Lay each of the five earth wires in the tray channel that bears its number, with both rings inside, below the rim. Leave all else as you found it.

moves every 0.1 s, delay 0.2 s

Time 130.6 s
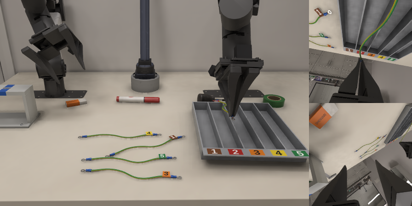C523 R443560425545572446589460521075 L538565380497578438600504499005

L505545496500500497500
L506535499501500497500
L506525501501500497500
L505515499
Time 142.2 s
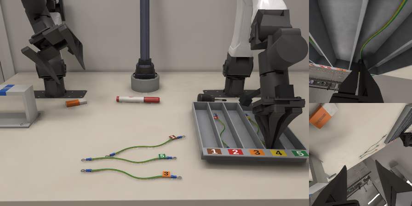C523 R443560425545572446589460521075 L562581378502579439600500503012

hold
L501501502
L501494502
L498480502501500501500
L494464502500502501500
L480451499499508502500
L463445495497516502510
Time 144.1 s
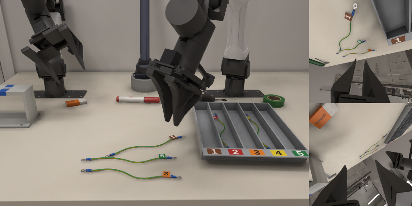C523 R443560425545572446589460521075 L497563375452579461562498421022

L420523503501540498500
L428530499499536499500
L448536500499529499500
L469538501501520498500
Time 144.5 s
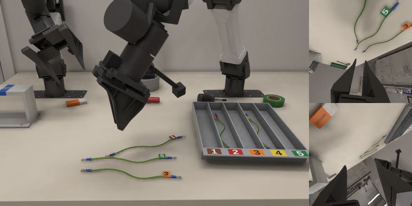C523 R443560425545572446589460521075 L470565373440577479529496404022

L486532505503513497500
L495522505
L497511504
hold
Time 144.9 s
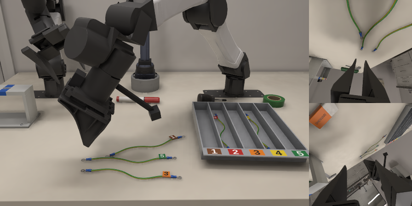C523 R443560425545572446589460521075 L460575373439578490510496401022

hold
L494506498499503502500
L492511494498503504500
L493519494
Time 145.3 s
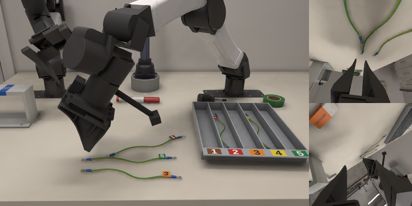C523 R443560425545572446589460521075 L460576373439579492508496400022

L495528495498502503500
L500534500501502500500
L503532503502501499500
L502525502502501499500
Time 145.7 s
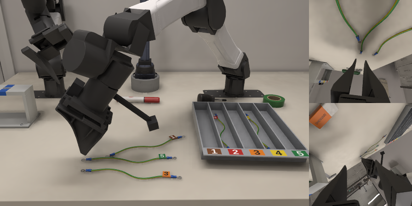C523 R443560425545572446589460521075 L459579372437577491508494400022

L502521502502501499500
L502518502
hold
hold
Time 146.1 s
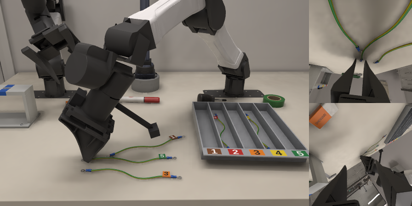C523 R443560425545572446589460521075 L459582373437578491507495400022

hold
L502515502502501499485
hold
hold
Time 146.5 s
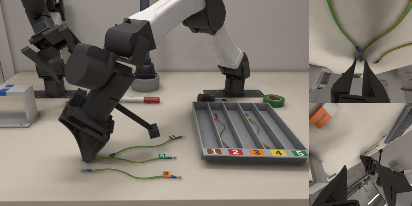C523 R443560425545572446589460521075 L459583372437577491507495400009

L502515502502501499497
hold
hold
L502515502502501499509
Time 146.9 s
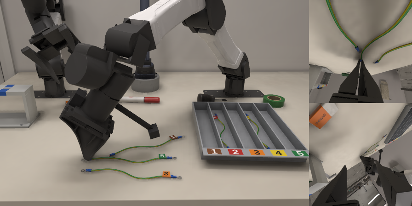C523 R443560425545572446589460521075 L459583372437577491507495400004

L503511502
L504504502502501498500
L505493501502501497500
L508479501502500496500
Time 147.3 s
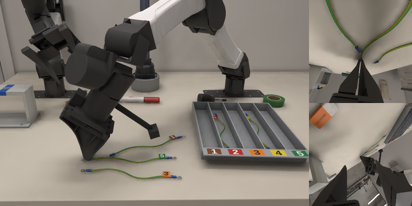C523 R443560425545572446589460521075 L459582372437577491507495400005

L510461499501498496500
L514449498500495496500
L522443500501490495500
L530438502502485495500
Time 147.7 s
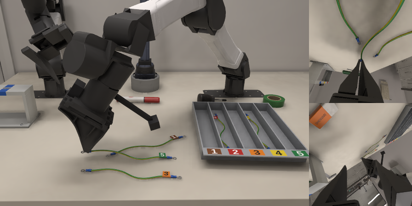C523 R443560425545572446589460521075 L460574372438578491508495400005

L541436504502478496500
L550436504501472498500
L562445503500467500500
L573462504501464500500
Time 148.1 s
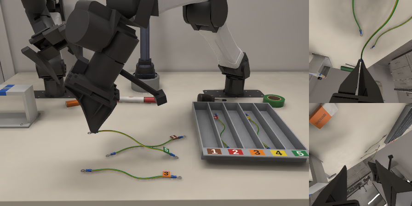C523 R443560425545572446589460521075 L465563372443581487518496402005

L580482502501461501500
L583495499501460502500
L585500498499460502500
L584497498497461503500
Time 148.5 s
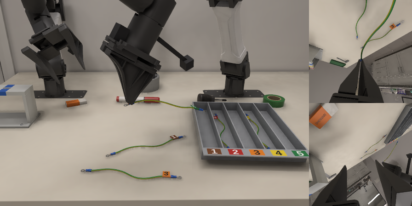C523 R443560425545572446589460521075 L490553376452582470551498414005

L583492497495462504500
L582491498494464504500
L582492499495465504500
L583495501496467503500
